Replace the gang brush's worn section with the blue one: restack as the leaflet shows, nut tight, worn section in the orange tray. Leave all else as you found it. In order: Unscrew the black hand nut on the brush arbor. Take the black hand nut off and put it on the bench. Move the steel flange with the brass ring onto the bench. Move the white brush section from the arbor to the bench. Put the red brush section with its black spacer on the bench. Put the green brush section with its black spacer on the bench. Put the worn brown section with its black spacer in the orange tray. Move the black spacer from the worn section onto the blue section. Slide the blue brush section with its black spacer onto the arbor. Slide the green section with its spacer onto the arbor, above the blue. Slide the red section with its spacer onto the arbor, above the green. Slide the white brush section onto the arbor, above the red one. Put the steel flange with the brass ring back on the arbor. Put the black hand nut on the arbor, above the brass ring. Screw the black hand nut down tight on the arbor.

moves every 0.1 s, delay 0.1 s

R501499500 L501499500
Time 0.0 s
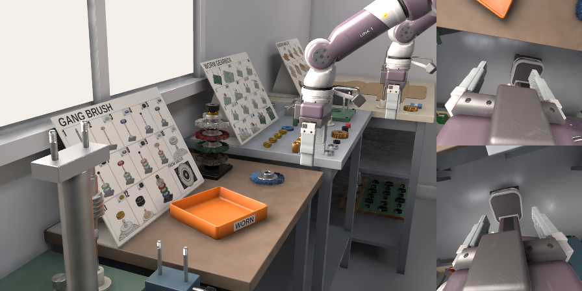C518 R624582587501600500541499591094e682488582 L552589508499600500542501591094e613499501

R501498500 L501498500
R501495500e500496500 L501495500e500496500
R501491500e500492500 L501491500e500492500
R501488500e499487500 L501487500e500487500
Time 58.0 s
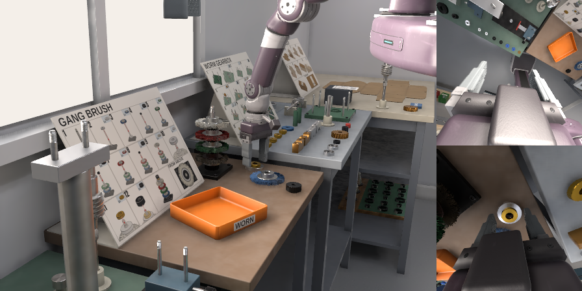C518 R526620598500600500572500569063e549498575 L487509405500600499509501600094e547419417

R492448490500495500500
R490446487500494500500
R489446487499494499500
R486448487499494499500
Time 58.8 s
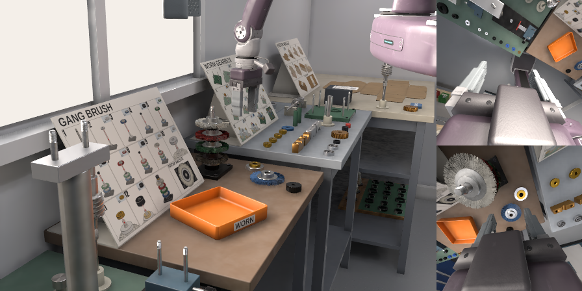C518 R514579590499600501560500580063e543462565 L487509404500600499509501600094e547419417

R454482498499494500500
R461497499500496500500
R471508500500497500500
R485522501
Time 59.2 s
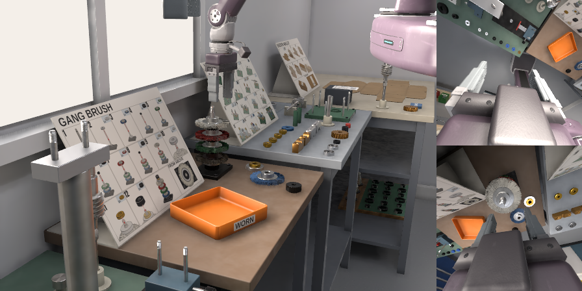C518 R496574589501600500554499584063e537469562 L487509404500600499509501600094e547419417

R495531500
R500529500
R501521500
R501513499
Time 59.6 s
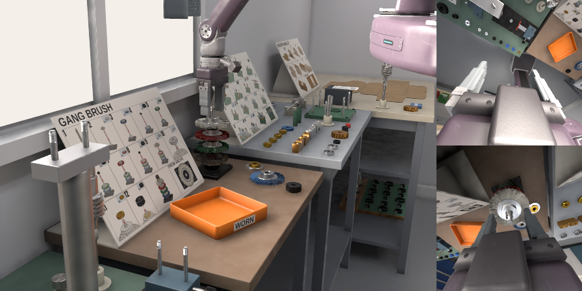C518 R494585589501600500553500585063e535480563 L487509405500600499509501600094e547419417

R501508499
hold
hold
hold
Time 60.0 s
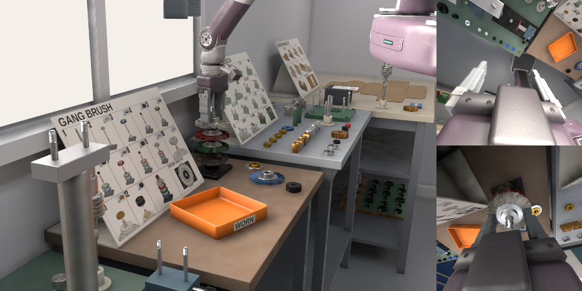C518 R494588589500600500553500585063e535482563 L487509404500600499509501600094e547419417

hold
R501499499500500501460
R501499499500500501460
R502499500500500500460
R502499500500500500463
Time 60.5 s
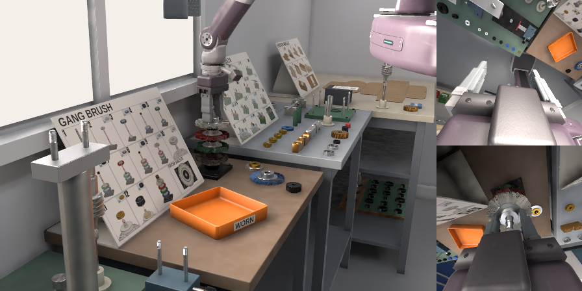C518 R494588589499600500553500585037e535481563 L487509404500600499509501600094e547419417

hold
hold
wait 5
R502492500
R502484500
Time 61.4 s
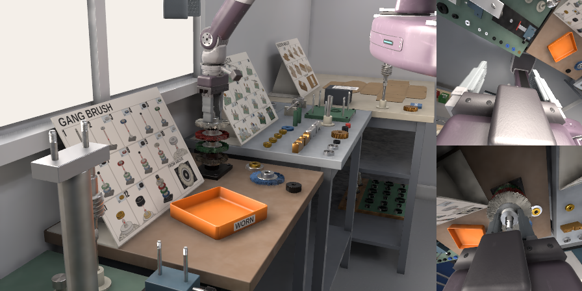C518 R494588589499600500553500585037e536480563 L487509404500600499509501600094e547419417

R502470500
R502459499
R505458495
R509466489500499499500
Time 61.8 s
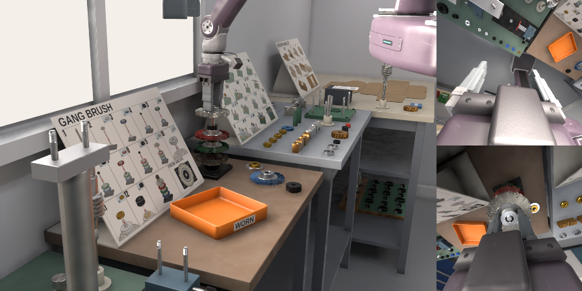C518 R494575589499600500553500585037e537467562 L487509404500600499509501600094e547419417

R516481476500497499500
R523494464500495499500
R528506457499494499500
R529513455499494500500
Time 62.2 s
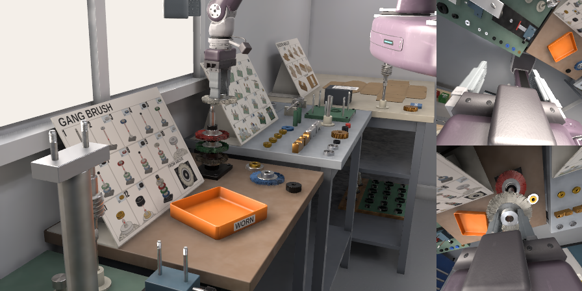C518 R502570578500600501549499587037e539457555 L487509405500600499509501600094e547419417

R529522456499493500500e495498485 Le499501499
R528529459500492500500
R525535464500492500500
R522540467500493500500
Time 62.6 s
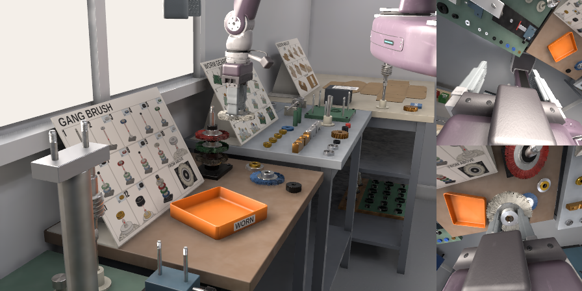C518 R513580561500600501540500592037e537459549 L487509404500600499509501600094e547419417

R520543470499493500500
R520544471499493500500
R520543472500494500500
R519544472500494501500e486541485
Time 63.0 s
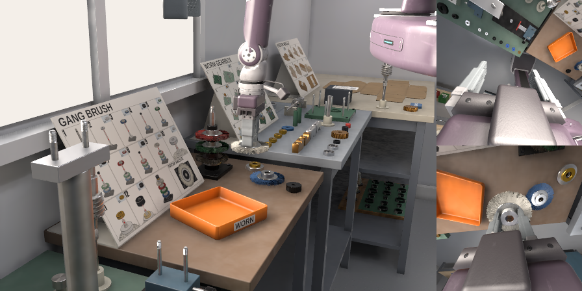C518 R522599548500600500530500595037e532475544 L487509404500600499509501600094e547419417

R516545477500495501500e488544486 Le498501500
R512544482500496501500
R507536490
R504527496500499500500
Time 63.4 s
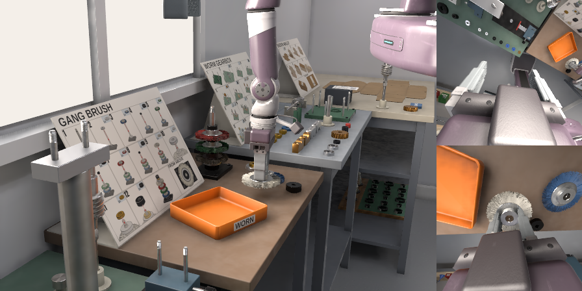C518 R528618539500600500524500597037e530492539 L487509404500600499509501600094e547419417

R501517499
R500511500
R500505500
hold
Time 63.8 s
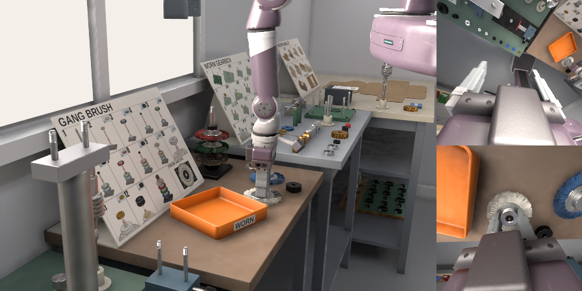C518 R528625539500600500523500597037e530498538 L487509404500600499509501600094e547419417

hold
R501501500500500501525
hold
R501500501500500500500
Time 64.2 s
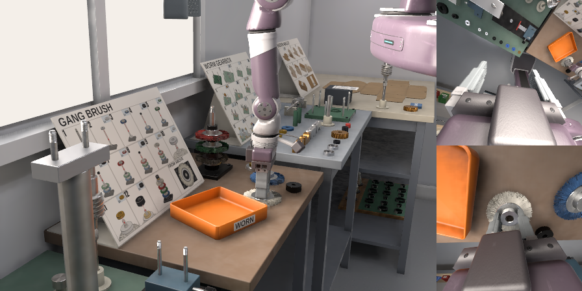C518 R528625538500600500523500597055e530498538 L487509404500600500509501600094e547419417

R500499501
hold
hold
hold
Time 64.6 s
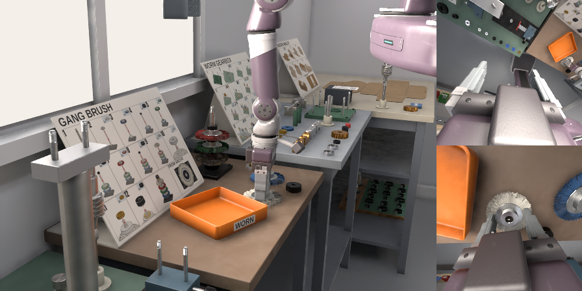C518 R528626539500600500523500597062e530498538 L487509404500600499509501600094e547419417

R501493500
R500485501
R498477504500501500500
R497472508500503501500
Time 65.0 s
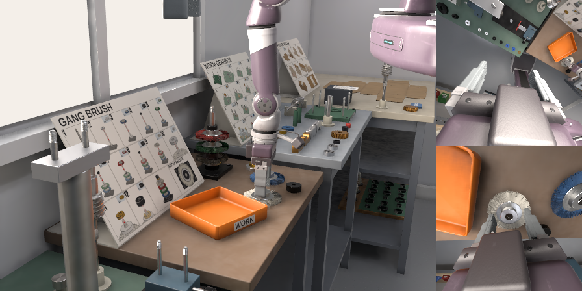C518 R528620539500600500524500597062e530493539 L487509404500600499509501600094e547419417

R494474513502504505500
R490478518503505510500
R486477526505507514500
R483474531506508516500
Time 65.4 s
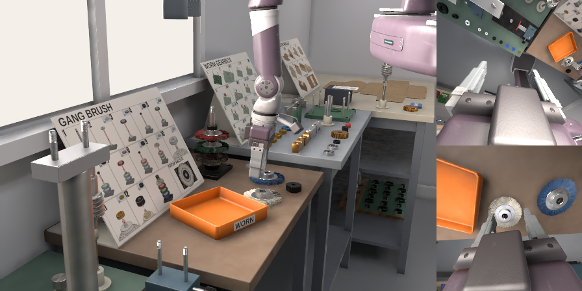C518 R523610547487599504531500595062e532483544 L487509404500600500509500600094e547419417

R481471535506508516500
R480470536507508516500
R481470536508508516500
R481469536508507516500
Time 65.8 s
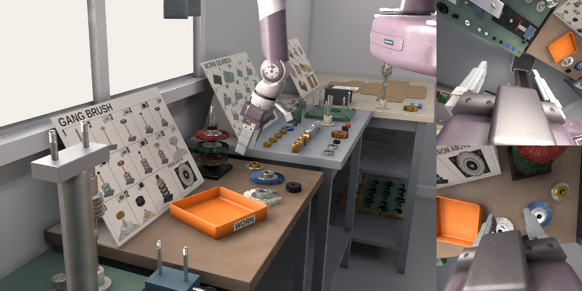C518 R514598561465592516542500591062e536475551 L487509404500600500509501600094e547419417

R481469536508507516500
R481469536509506515500
R482470535509506515500
R483472532508505514500
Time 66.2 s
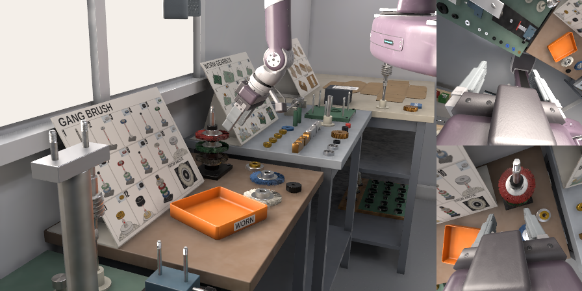C518 R506585576448580530550500587062e541470557 L487509404500600499509501600094e547419417

R484481527507504511500
R484491523506503508500
R480506519
R477517517
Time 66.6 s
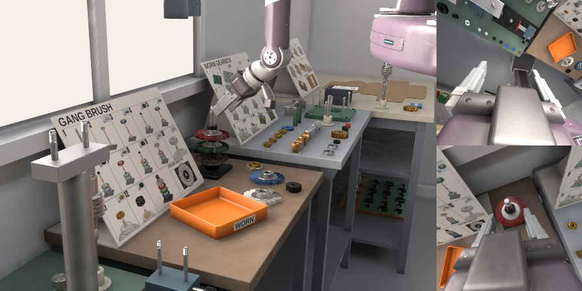C518 R498581587440571538554500584062e541472559 L487509404500600499509501600094e547419417

R482518512
R489512508
R495505503
hold
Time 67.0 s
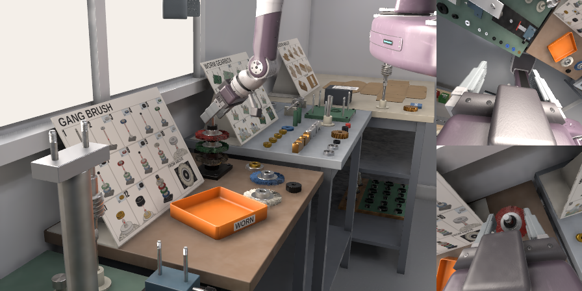C518 R492587591440571538554500584062e540479560 L487509405500600499509501600094e547419417

hold
hold
hold
hold
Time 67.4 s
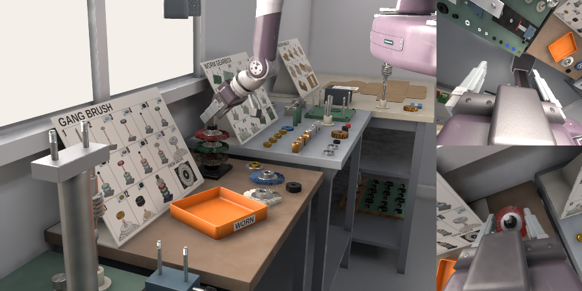C518 R492587591440571538554500584062e540479560 L487509404500600499509501600094e547419417

hold
R501505499
R501511499
R500514499
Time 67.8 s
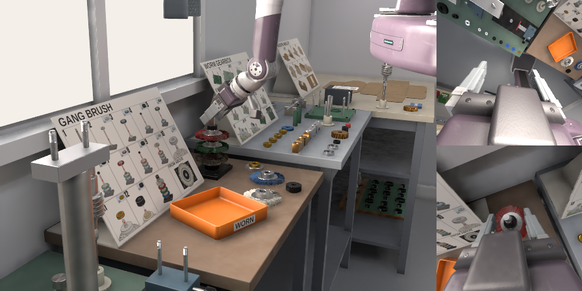C518 R492590590440571538554500584062e539481560 L487509404500600499509501600094e547419417

R500514499
R501510499
R501506499
R501502500
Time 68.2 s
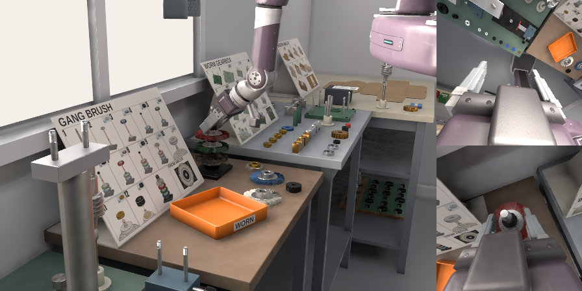C518 R491595590440571538554500584062e539486560 L487509404500600499509501600094e547419417

hold
R501499500
hold
R501499499500500500460
R501499500500500500460
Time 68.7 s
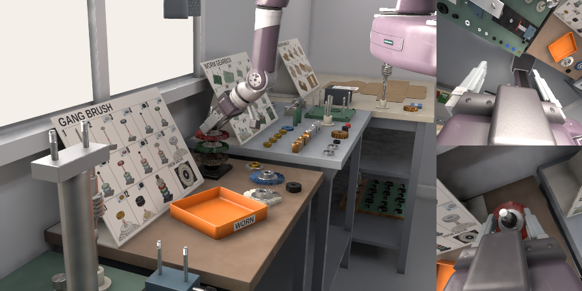C518 R491595590440571538554500584056e539486560 L487509404500600499509501600094e547419417

R501499500500500500460
hold
hold
hold
R501493500
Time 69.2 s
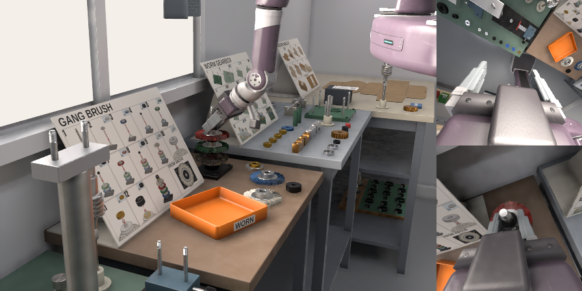C518 R492595590440571538554500584037e539486560 L487509404500600499509501600094e547419417

R501484500
R500470500
R501459500
R501451499
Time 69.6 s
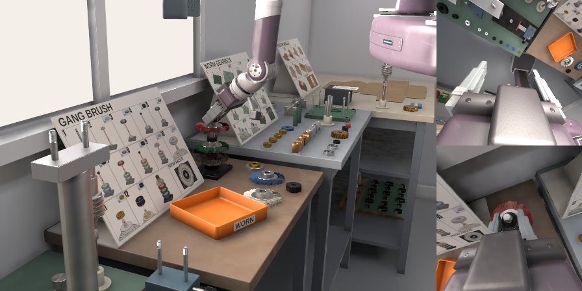C518 R492584590440571538554500584037e540476560 L487509404500600499509501600094e547419417

R501449498
R502458492500499500500
R504470484500497501500
R506487470500495501500
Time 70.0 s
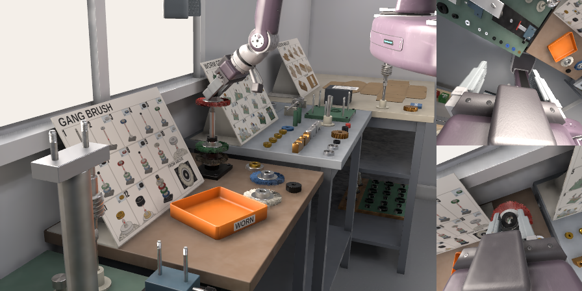C518 R492567587439571537552500585037e543459556 L487509404500600499509501600094e547419417

R508500459500493500500
R508509459500492500500
R508514464500492500500e489512488 Le499501499
R507516472500494500500
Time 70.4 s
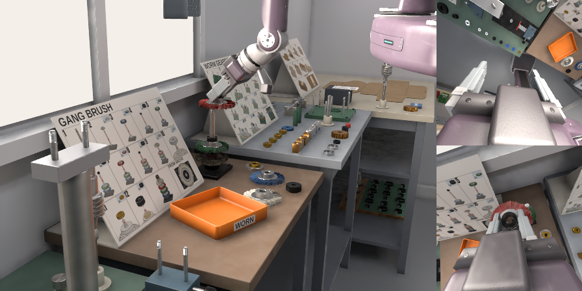C518 R496570571436571531543500590037e540461550 L487509404500600499509501600094e547419417

R505516480500496500500
R504516486500497500500
R504516488500497500500
R503516490
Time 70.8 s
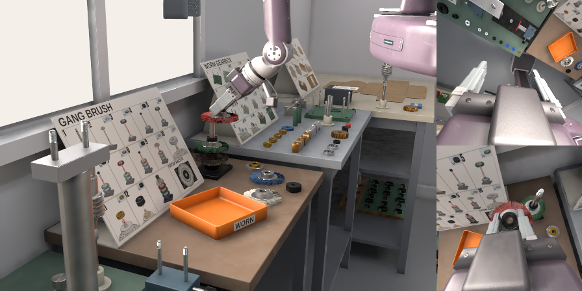C518 R497578564435571528539500592037e537468547 L487509404500600499509501600094e547419417

R502515492500498501500
R502515493500498501500
R503515494
R503515496500499500500
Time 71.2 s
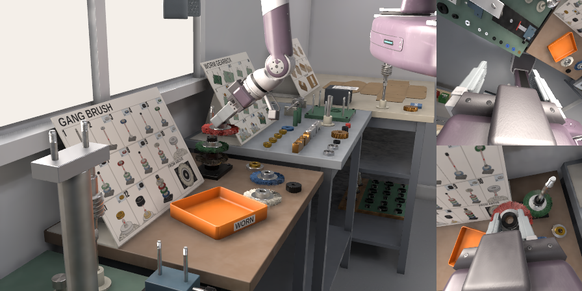C518 R497585561434570526537500593037e536475546 L487509404500600499509501600094e547419417

R503515497
R502516497
R502516497500499500500
R502515497
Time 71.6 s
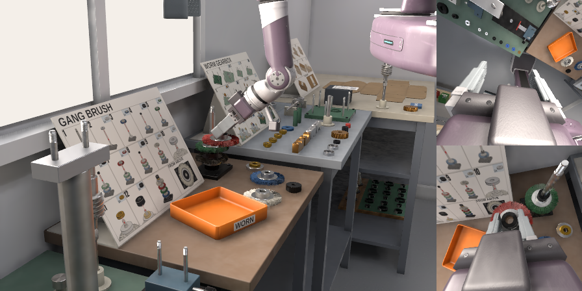C518 R498592560434570525535500594037e535482546 L487509404500600499509501600094e547419417

R502515497
R502515497
R502515497
R502515497500499500500
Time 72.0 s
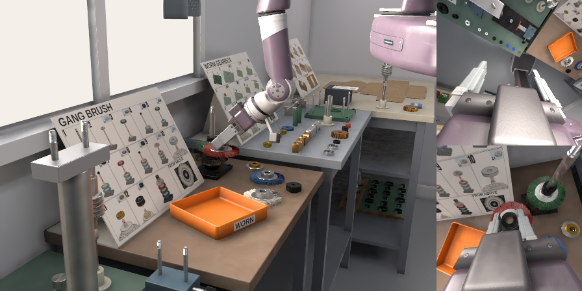C518 R498599559434570525535500594037e535489545 L487509404500600499509501600094e547419417

R501515497
R501514498
R502515498
R502515498500499500500
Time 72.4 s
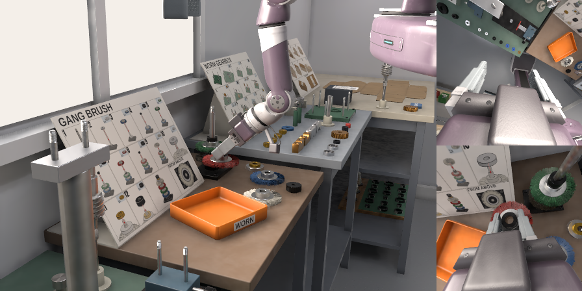C518 R498606558433570524534500594037e535496545 L487509404500600499509501600094e547419417

R502515498
R502515498
R502515498
R501515499
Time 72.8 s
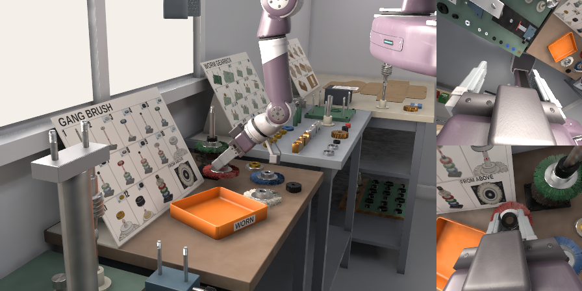C518 R499613557433570524533500594037e536504544 L487509404500600499509501600094e547419417

R501515499
R502515499
R502514499
R501512500
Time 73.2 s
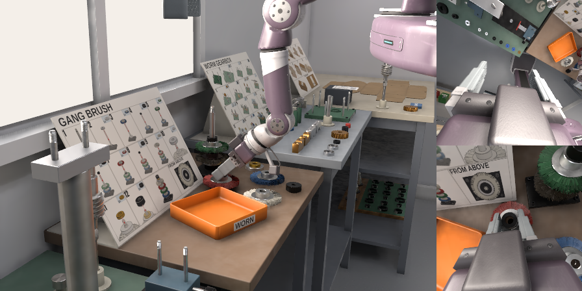C518 R498620557433570524533500594037e537511543 L487509404500600499509501600094e547419417

R501509500
R501504500
hold
hold
R502500500500500500525
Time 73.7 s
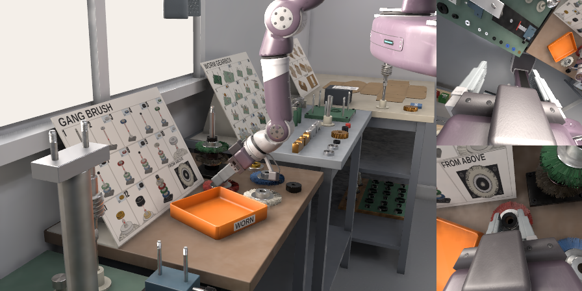C518 R498623557433570524533500594037e538513543 L487509404500600499509501600094e547419417

hold
R501500500
hold
hold
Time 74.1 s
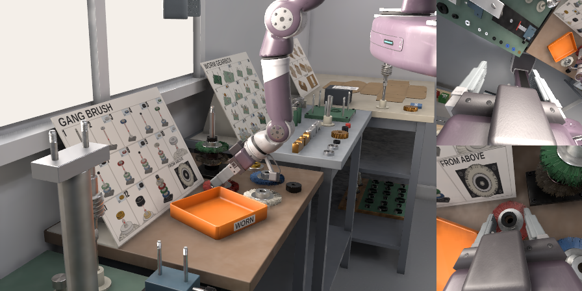C518 R499623557433570524533500594062e538514543 L487509404500600499509501600094e547419417

hold
hold
hold
R500499500
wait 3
R501493500
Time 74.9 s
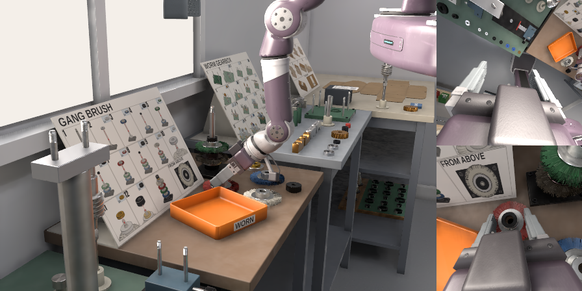C518 R498623557433570524533500594062e538513543 L487509404500600499509501600094e547419417

R501485501
R501473505500501500500
R502464510500502500500
R502460524500506500500
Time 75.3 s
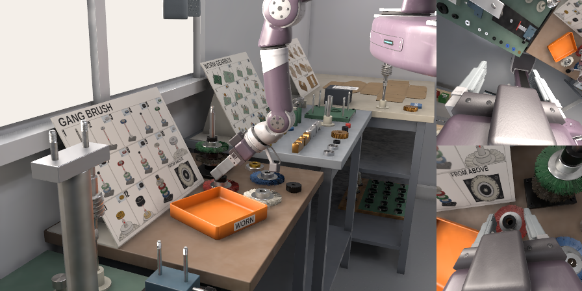C518 R499613559434571525535500594062e536503545 L487509404500600499509501600094e547419417

R504462536500509500500
R504464544500511500500
R504467545500511500500
R500475542500509500500
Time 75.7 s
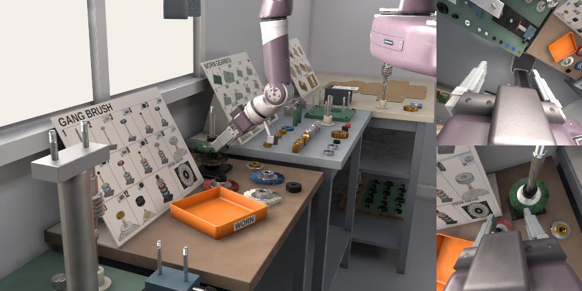C518 R500598575438571533547500588062e538488555 L487509404500600500509501600094e547419417

R495485538500507500500
R486501530500505500500
R480514522
R483519514
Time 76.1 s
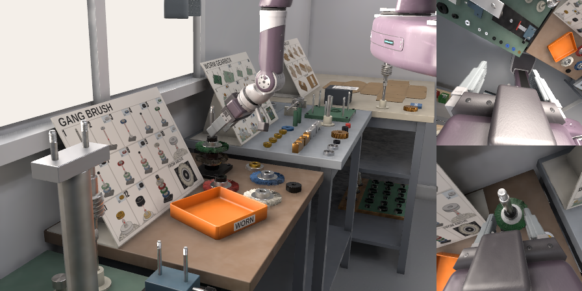C518 R494598589440571537553500585062e540489560 L487509404500600499509501600094e547419417

R490516507
R496511502
R500506500
R501502499
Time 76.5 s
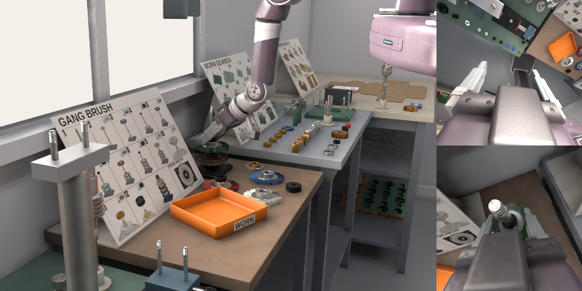C518 R491604591440571538553500584062e539495560 L487509404500600499509501600094e547419417

hold
hold
hold
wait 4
R501499499500500500460
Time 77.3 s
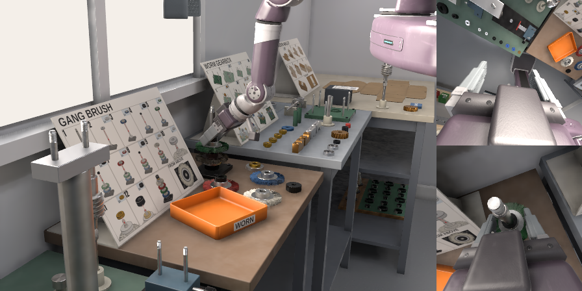C518 R491604591440571538553500584062e539495560 L487509404500600499509501600094e547419417

R501499499500500500460
R501499500500500500460
R501499500500500500490
R501499500500500501490
R501499500500500501490
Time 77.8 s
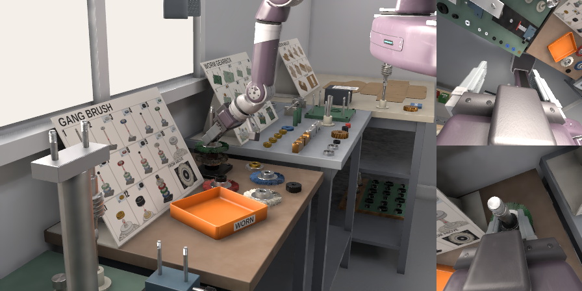C518 R491604590440571538553500584037e539495560 L487509404500600499509501600094e547419417

hold
hold
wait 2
R501493500
R501485500
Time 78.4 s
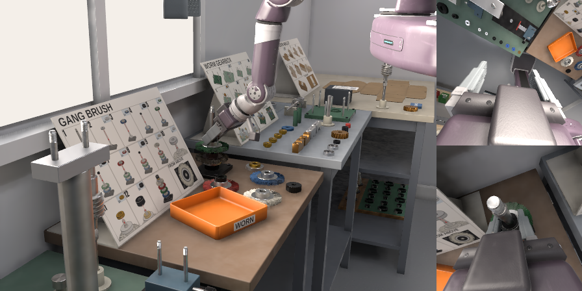C518 R491603591440571537553501584037e539495560 L487509404500600499509501600094e547419417

R501470499
R501458499
R501449499
R501445500
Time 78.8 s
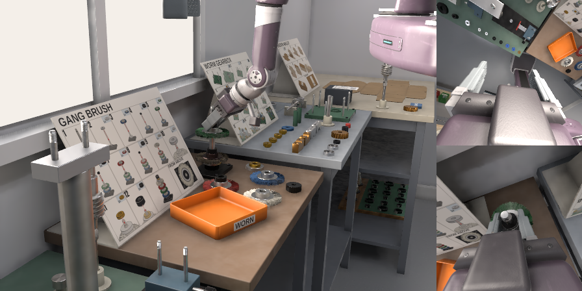C518 R491588590440570538554501584037e540479560 L487509405500600499509501600094e547419417

R502445499
R504450499
R513464499500502499500
R524479498501503500500
